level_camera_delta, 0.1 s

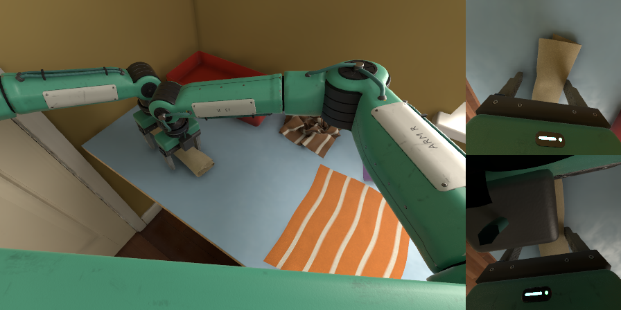R -143 549 392, 0 100 1, 71 -1 70, 86. L -218 551 470, 0 100 0, 71 0 70, 86. Base. Head 4 54. Camera 569, 0 81 58, 100 0 0

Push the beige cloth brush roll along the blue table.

R495500493500500500500 L495500493500500500500 B500500500
